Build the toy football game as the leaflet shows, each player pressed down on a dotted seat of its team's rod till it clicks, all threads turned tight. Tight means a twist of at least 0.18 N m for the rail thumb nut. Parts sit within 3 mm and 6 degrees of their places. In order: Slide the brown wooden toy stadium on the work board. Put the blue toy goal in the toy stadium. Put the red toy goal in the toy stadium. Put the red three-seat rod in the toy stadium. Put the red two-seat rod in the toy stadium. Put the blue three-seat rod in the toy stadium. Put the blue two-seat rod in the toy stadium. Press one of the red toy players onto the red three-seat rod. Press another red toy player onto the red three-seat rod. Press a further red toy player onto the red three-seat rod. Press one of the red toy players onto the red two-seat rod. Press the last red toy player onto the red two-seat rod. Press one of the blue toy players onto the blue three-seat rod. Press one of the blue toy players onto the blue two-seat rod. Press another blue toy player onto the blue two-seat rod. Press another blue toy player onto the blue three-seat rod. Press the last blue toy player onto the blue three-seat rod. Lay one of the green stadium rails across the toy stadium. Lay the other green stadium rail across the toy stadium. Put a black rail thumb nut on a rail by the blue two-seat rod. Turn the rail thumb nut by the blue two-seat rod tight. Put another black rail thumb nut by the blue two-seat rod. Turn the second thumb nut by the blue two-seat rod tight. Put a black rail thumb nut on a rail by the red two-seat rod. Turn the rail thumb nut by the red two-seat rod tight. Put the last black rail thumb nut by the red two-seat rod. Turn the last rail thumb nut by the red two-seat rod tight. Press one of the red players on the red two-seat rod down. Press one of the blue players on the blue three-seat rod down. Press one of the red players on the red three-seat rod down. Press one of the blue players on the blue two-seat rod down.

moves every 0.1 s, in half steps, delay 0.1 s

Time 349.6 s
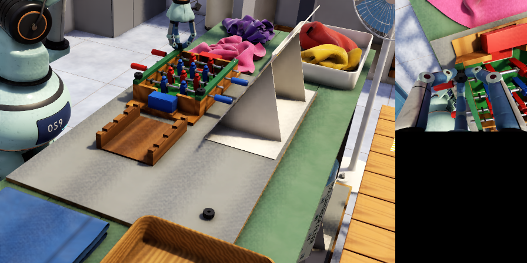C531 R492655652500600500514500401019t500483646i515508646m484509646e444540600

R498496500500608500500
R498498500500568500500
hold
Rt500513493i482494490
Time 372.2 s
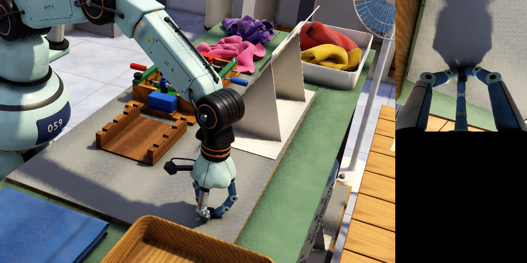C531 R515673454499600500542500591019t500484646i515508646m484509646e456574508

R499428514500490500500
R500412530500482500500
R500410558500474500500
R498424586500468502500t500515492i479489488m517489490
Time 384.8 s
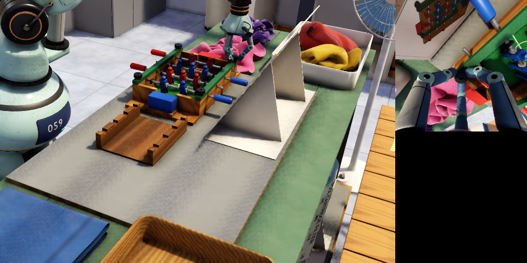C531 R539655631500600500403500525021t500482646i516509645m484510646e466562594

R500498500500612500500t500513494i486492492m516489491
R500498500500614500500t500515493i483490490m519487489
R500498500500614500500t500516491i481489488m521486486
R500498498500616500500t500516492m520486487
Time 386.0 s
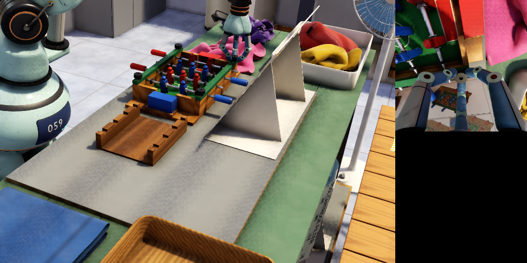C531 R539655631500600500595500532019t500483646i515509645m485510646e466562594

R500496500500614500500
R500496500500614500500
R500496500500614500500
R500496500500612500500
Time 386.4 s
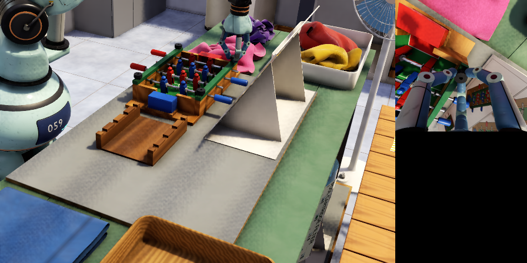C531 R539655631500600500587500450019t500482646i515509645m485509646e466562594

R500496500500614498500
R500496500500614498500
R500496500500616500500
R500496500500612500500
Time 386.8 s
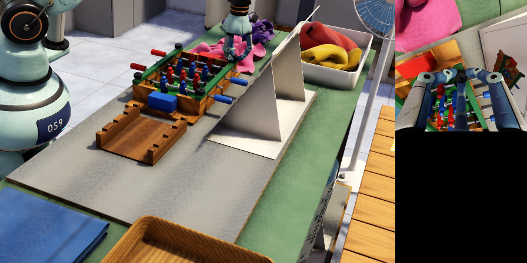C531 R539655631500600500518500402019t500482646i515509645m485509646e466562594

R500496500500614500500
R500496500500614500500
R500496500500606500500
R500496500500566500500
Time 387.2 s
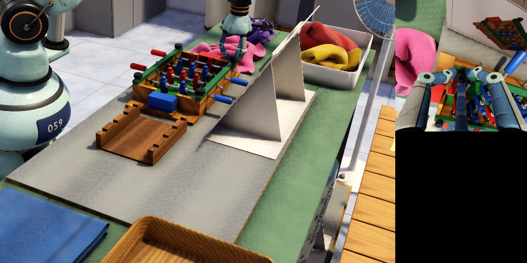C531 R539655631500600500439500421019t500483646i515509645m485509646e466562594

Ri483489489m518486488
Rt500513494i486491492m515488491
Rt500510495i489493494m512489493
Rt500508497i491494496m509492495
R500496500500498500500t500503499i497498499m504497498
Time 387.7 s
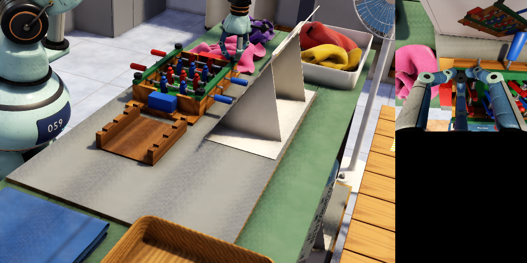C531 R539655631500600500424500435020t500482646i515509645m484509646e466562594

R500496500500492500500t500499500i501500500m500501500
R500498500500476500500t500497499i502501499m498502499
R500498500500454500500i503501499m498501499
R500500500500422500500
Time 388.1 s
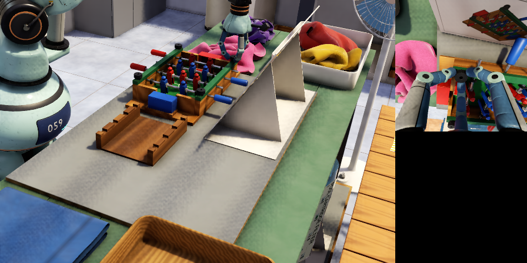C531 R539655631500600500434500425024t500480646i517510646m482511646e466562594

R500500500500398500500t500499500
R500502498500388500500t500499501i501501501m498501501
R500500498500384500500t500498501i501501501
R500500500500384500500i501501501
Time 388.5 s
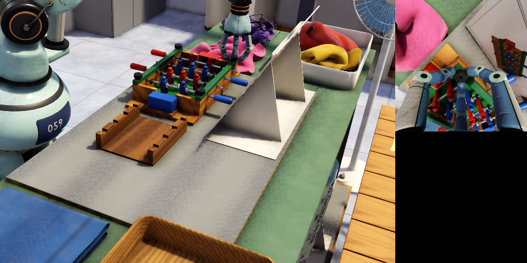C531 R539655631500600500502500400028t500478646i519511646m481511646e466562594

R500500500500384500500
R500500500500384500500t500499500i501501500m499500500
R500500500500386500500
R500500500500384500500
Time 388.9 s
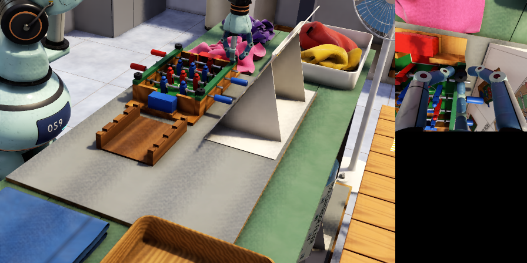C531 R539655631500600500584500446031t500477646i520512646m480512647e466562594

R500500500500384500500i501500501
R500500500500386500500
R500500500500386500500
R500500500500384500500
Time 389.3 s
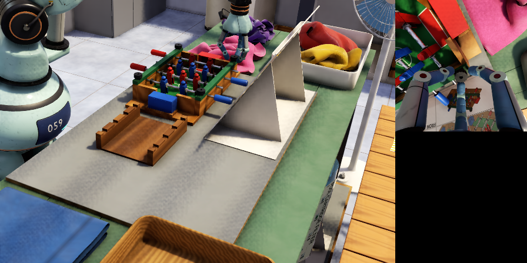C531 R539655631500600500598500519032t500476646i521512647m479512647e466562594

R500500500500386500500
R500500500500386500500
R500500500500386500500
R500500500500384500500
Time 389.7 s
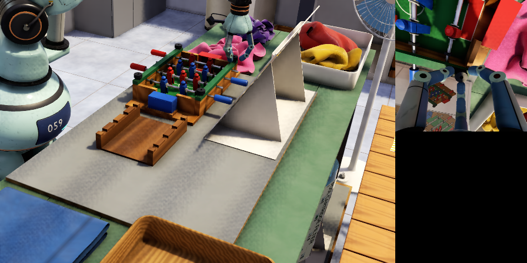C531 R539655631500600500549500587032t500476646i521512647m479512647e466562594

R500500500498386500500
R500500500498386498500
R500500500500384500500
R500500500500386500500
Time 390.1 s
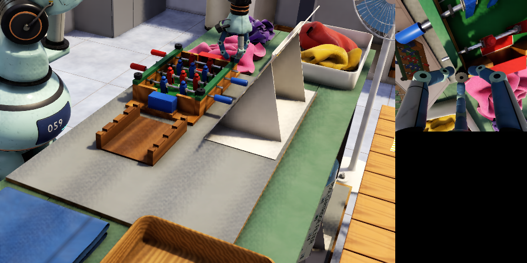C531 R539655631500600500466500594032t500476646i521512647m479512647e466562594

R500500500500386500500
R498500500500386500500
R500500500500386500500
R500500500500384500500
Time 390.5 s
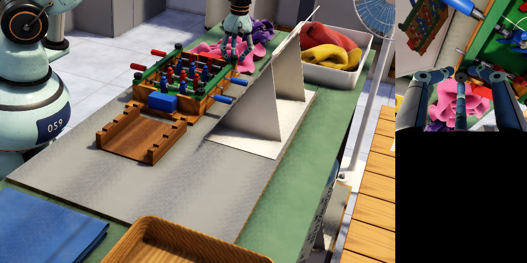C531 R539655631500600500403500526032t500476646i521512647m479512647e466562594

R500500500500392500500
R500500500500432500500
hold
hold
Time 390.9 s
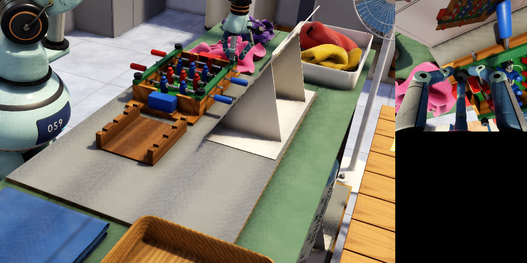C531 R539655631500600500403500474032t500476646i521512647m479512647e466562594

hold
Rt500504501i495497500m505498500
R500500500500502500500
R500500500500506500500t500505500i495497500m505497500
R500500500500512500500t500504498i495497498m504497498
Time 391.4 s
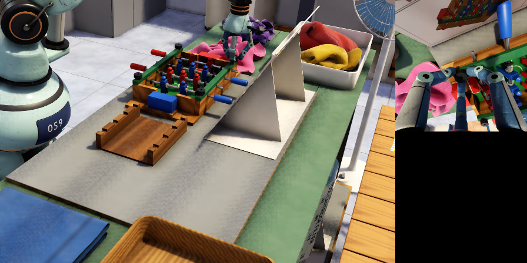C531 R539655631500600500403500475024t500480647i517510647m483510647e466562594

R500500500500528500500t500508497i490494495m510494495
R500500500500552500500t500509496i488493493m512493494
R500500500500580500500t500509496i487494493m512492494
R500500500500602500500
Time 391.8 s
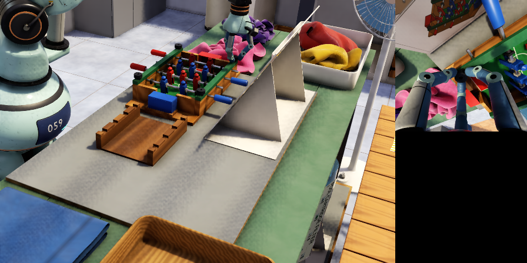C531 R539655631500600500400500505020t500482646i516508646m485510646e466562594

R500498500500612500500t500510496i485494493m513491493
R500498500500612500500t500510495
R500500500500614500500i485493492m513490492
R502498500500614500500
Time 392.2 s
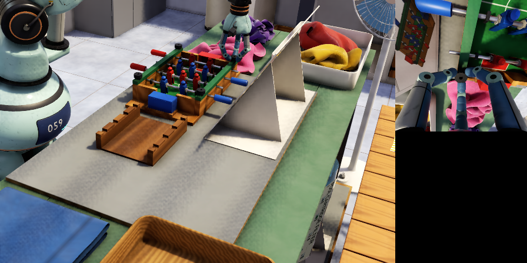C531 R539655631500600500435500576020t500483646i516508646m485510646e466562594

R502498500500616500500
R500498500500614500500i484493492m514490492
R500498500500616500500t500511495i483493491
R502498498500616500500
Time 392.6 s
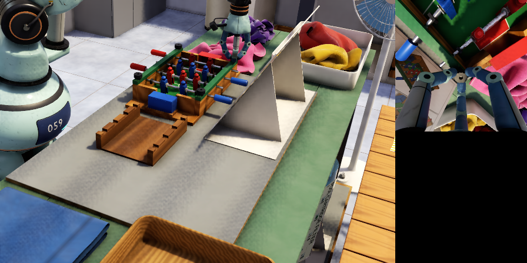C531 R539655631500600500515500599020t500483646i516508646m485510646e466562594

R502498498500616500500m514489491
R500498498500614500500
R500498498500616500500
R500498498500614500500
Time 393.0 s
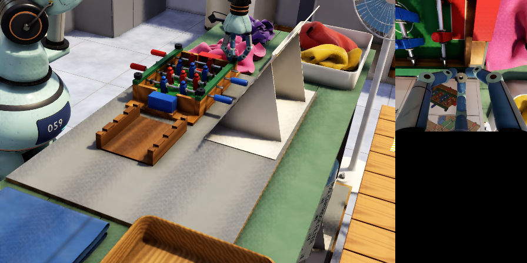C531 R539655631500600500585500553020t500483646i516508646m485510646e466562594

R500498498500614500500
R500498498500616500500
R500498498500614500500
R500498498500614500500
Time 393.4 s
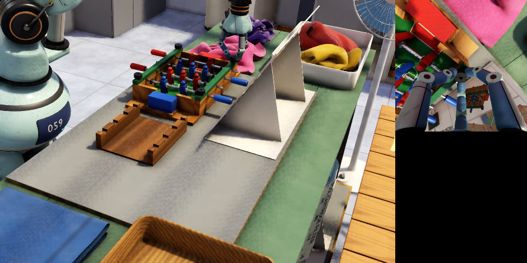C531 R539655631500600499595500470019t500482646i516508646m485509646e466562594

R500498498500614500500
R498498498500614500500
R498498498500614500500
R498498500500616500500
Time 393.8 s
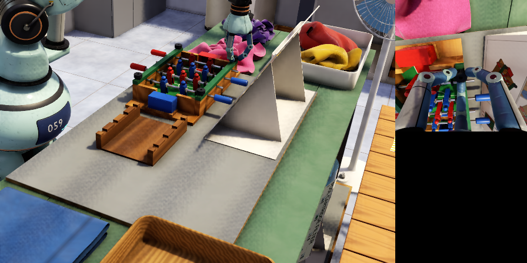C531 R539655631500600500540500408019t500482646i516508646m485509646e466562594

R498498500500614500500
R500498500500616500500
R500498500500616500500
R500498500500604500500
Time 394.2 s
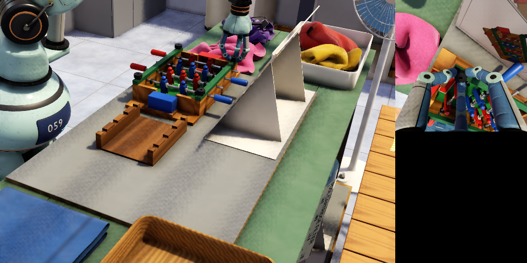C531 R539655631500600500457500410019t500482646i515508646m485509646e466562594

R500498500500568500500
hold
Ri484494492
hold
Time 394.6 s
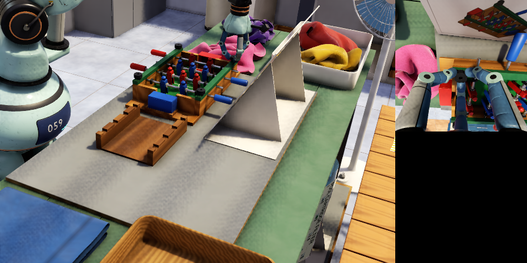C531 R539655631500600500425500434019t500482646i515509646m485509646e466562594

hold
hold
R500496500
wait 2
Rt500508496i488495494m511492494
R500496502500494500500t500503499i496498498m504497498
R500496502500474500500t500499500i501501500m499500500
R500496500500452498500t500497500i503501500m498501500
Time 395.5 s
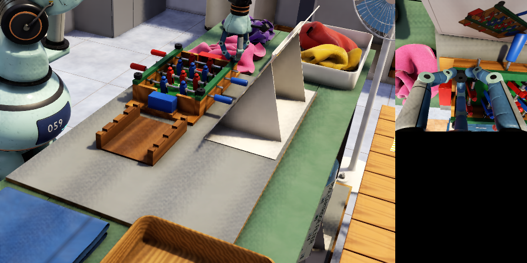C531 R539655631500600500426500432020t500482646i516509646m484509646e466562594

R498498500500422498500t500496500i503501500m497502500
R498500500500398500500
R500500500498388500500i502501500
R500500500498386500500t500499500i502501500
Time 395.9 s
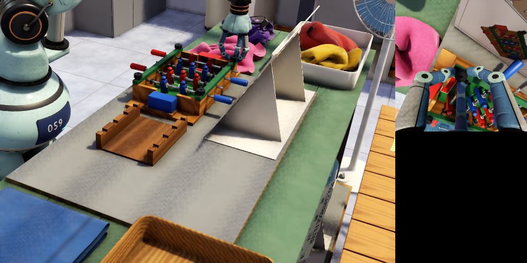C531 R539654631500600500472500404028t500478646i518511646m481511646e466562594

R500500500500384500500t500499500
R500500500500384500500t500499500m499501500
R500500498500384500500t500499500
R500500500500384500500
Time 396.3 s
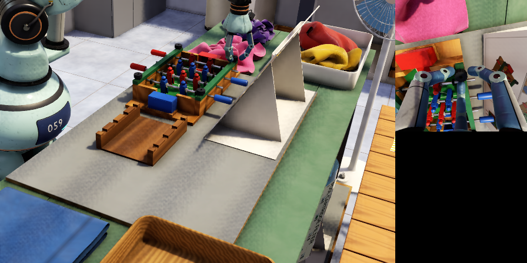C531 R539654631500600500563499422031t500477646i520512646m480512647e465561594

R500500500500386500500
R500500500500386500500
R500500500500386500500
R500500500498384500500
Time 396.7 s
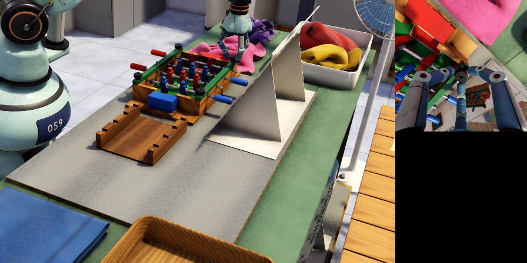C531 R539654631500600500600500497031t500477646i520512646m479512647e465561594

R500500500498384500500
R500500500500384500500
R500500500500384500500
R500500500500386500500
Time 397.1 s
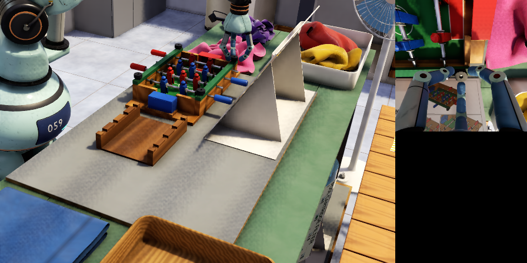C531 R539654631500600500574500567031t500477646i520512646m479512647e466562594

R500500500498384500500
R500500500498386500500
R500500500500384500500
R500500500500384500500
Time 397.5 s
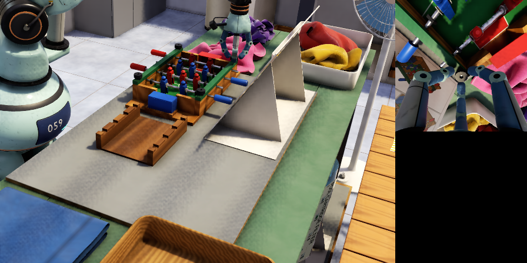C531 R539654631500600500499500600031t500477646i520512646m479512647e466562594

R500500500500386500500
R500500500500386500500
R500500500500384500500
R500500500500386500500
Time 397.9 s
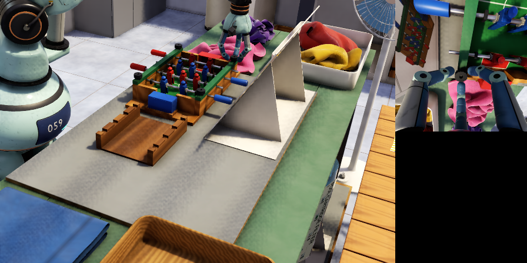C531 R539654631500600500423500564031t500477646i520512646m479512647e466562594

R500500500500386500500
R500500500500394498500
R500500500500434498500
R500500500500476500500
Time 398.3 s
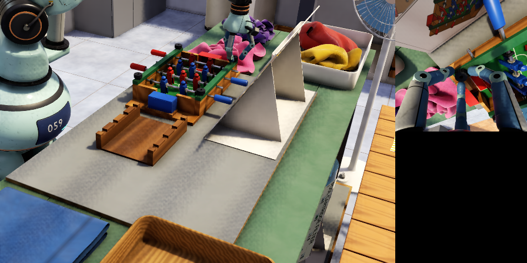C531 R539654631500600500401500486031t500477646i520512646m479512647e466562594

hold
R500500500500500500500
Rt500504500i496498500m504497500
R500500500
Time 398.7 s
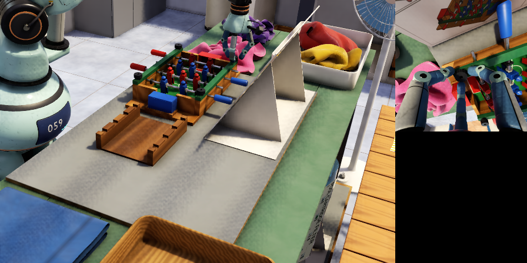C531 R539654631500600500403500475031t500477646i520512646m479512647e466562594

R500500500500504500500t500504500i496498500m504497500
R500500500500506500500t500501500i498499499m503499499
R500500500500510500500t500508497i490494495m511494495
R500500500500528500500t500516492i481489488m520489488
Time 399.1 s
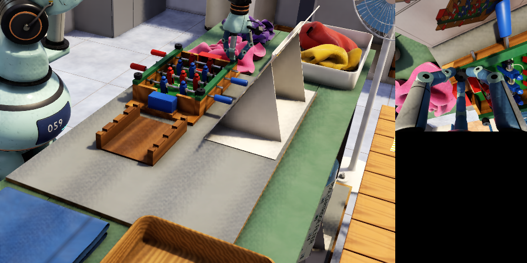C531 R539654631500600500402500478023t500480646i517510646m483510647e466562594

R500500500500552500500t500519490i477487485m523486485
R500500500500580500500t500517491i478488486m521487486
R500498500500602500500i478490487
R500498500500612500500i477491486m520485486
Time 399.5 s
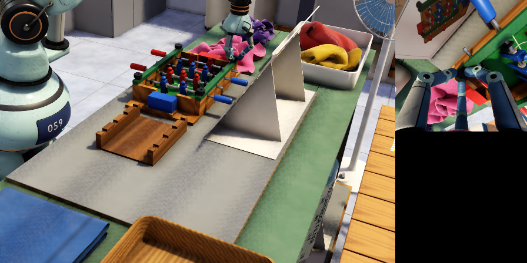C531 R539655631500600500406500535019t500483645i516507645m486510645e466562594

R500498500500614500500t500517491
R500498500500614500500i476491486
R500498500500614500500
R500498500500614500500
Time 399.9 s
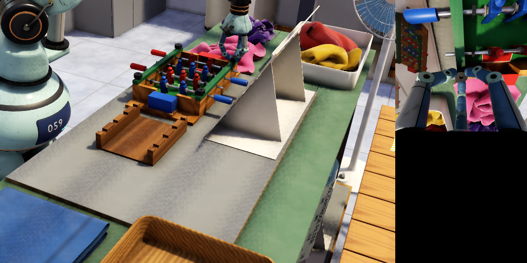C531 R539655631500600500454501589019t500483645i516507645m486510645e466562594

R500498500500616500500
R500498500502614500500
R500498500502614500500i476491486m520484486
R502498500500612500500
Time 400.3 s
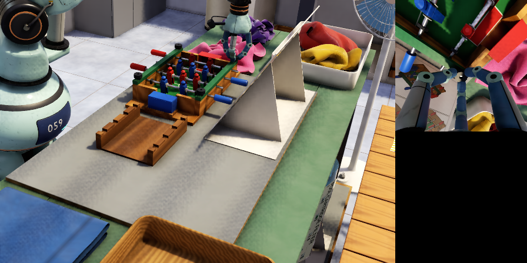C531 R539655631500600500537500593019t500482645i515507645m485509645e466562594

R502498500500614500500
R500498500500614500500
R500498498502616500500
R500498498502612500500
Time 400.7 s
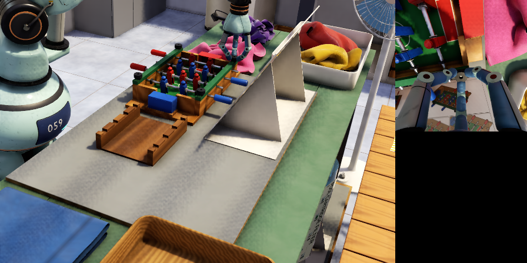C531 R539655631500600499594500533019t500482645i515507645m485509646e466562594

R500498498500614500500i477492487
R500498498500614500500
R500498498500616500500
R500498498500614500500
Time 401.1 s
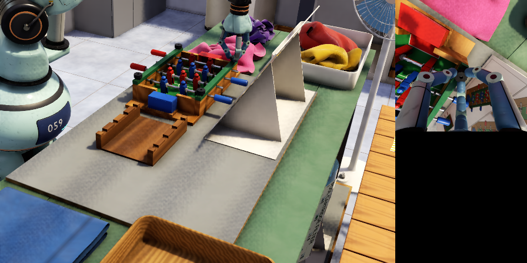C531 R539655631500600500587500450019t500482645i515508645m485509645e466562594

R500498498500614500500
R500498498500614500500
R500498498500616500500
R500498500500612500500
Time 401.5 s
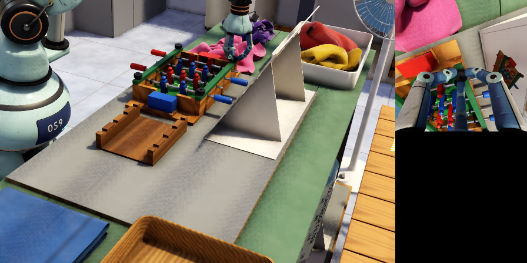C531 R539655631500600500519500402019t500482645i515508645m485509646e466562594

R500498500500612500500
R498498500500614500500
R498498500500606500500
R500498500500566500500
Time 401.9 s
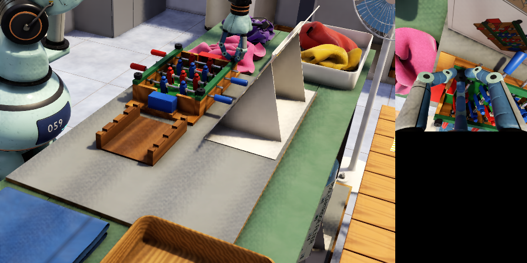C531 R539655631500600500439500421019t500482645i514508645m484508646e466562594

R500498500500522500500
R500498500500504500500
Ri479490488m521486486
Rt500513494i484492491m517490490
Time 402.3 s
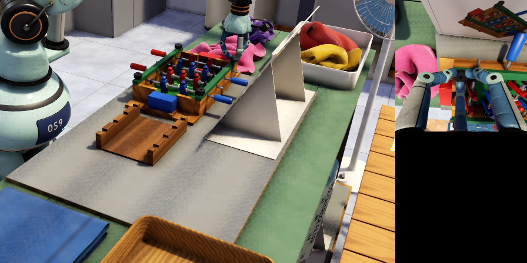C531 R539655631500600500425500434019t500483645i513510645m483506646e466562594

R498498500500498500500t500504498i495496497m506497497
R498498500500492500500t500499500i502499500m500502500
R500498500500474500500t500497500i503501500m498503500
R500498500500452500500t500497500i503501500
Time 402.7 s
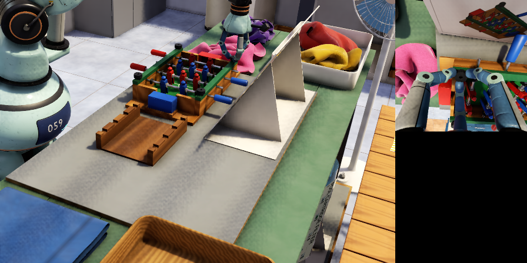C531 R539655631500600500428500430022t500481646i515511646m482507646e466562594

R500498500500422498500
R500500500500398498500t500499500
R500500500500386500500t500501500
R500500500500386500500t500499500i502500500m499501500
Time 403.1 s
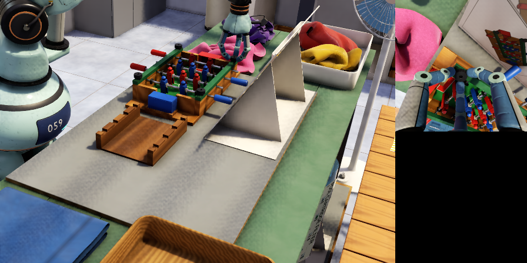C531 R539654631500600500483500401026t500478646i517512645m481509646e466562594

R500500500500386500500i503500501m499502501
R500500500500384500500t500498501
R500500500500384500500i502500501m499502501
R500500500500384500500t500499501
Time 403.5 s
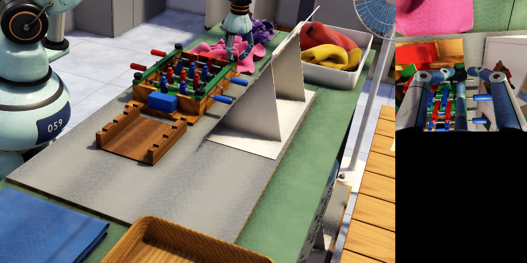C531 R539654631500600500571500430030t500477646i520512646m480511647e466562594

R500500500500386500500t500499500
R500500500500384500500
R500500500500384500500
R500500500500384500500
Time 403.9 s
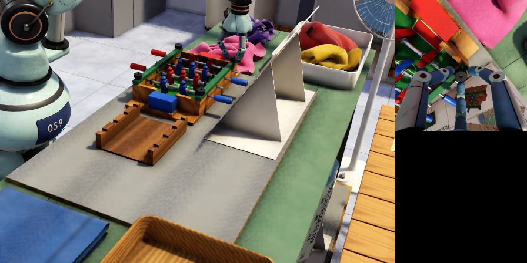C531 R539654631500600500600500498031t500476646i520512647m480511647e466562594

R500500500500386500500
R500500500500386500500
R500500500500388498500
R500500500500386498500
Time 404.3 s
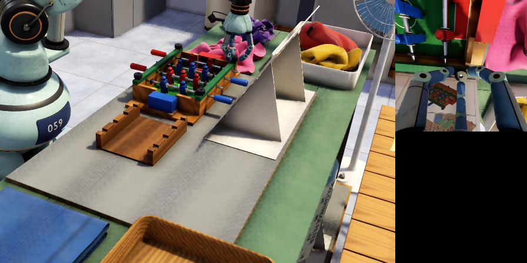C531 R539654631500600500567500575031t500476646i520512647m479511647e466562594

R500500500498386500500
R500500500498384500500
R500500500500386500500
R500500500500386500500
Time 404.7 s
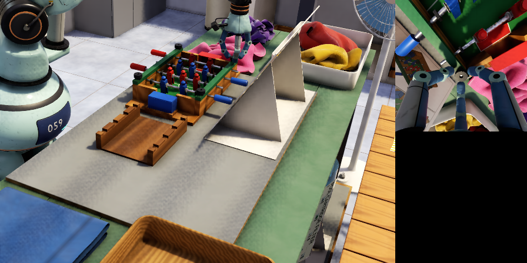C531 R539654631500600500487500599031t500476646i520512647m479511647e466562594

R500500500500386500500
R500500500500382500500
R500500500500382500500
R500500500500392500500
